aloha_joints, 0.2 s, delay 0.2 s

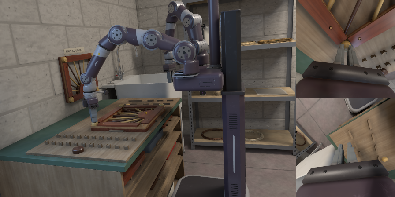R joints 32 11 30 124 0 16 -15, 281 -330 155, 0 1 -100, 29 96 1, 14. L joints 12 64 0 79 1 37 34, 543 288 69, 2 0 -100, -72 69 -1, 14. Torso joints 694. Base. Camera -188 1314 435, 36 -91 -22, -93 -35 -10
[0.207, 1.116, -0.003, 1.378, 0.009, 0.637, 0.592, 0.15, 0.558, 0.185, 0.525, 2.163, 0.002, 0.275, -0.266, 0.15, 0.694, 0.000, 0.000, 0.000]

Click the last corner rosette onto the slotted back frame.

[0.196, 1.088, 0.002, 1.400, 0.013, 0.645, 0.610, 0.15, 0.558, 0.181, 0.521, 2.165, 0.002, 0.282, -0.265, 0.15, 0.692, 0.000, 0.000, 0.000]
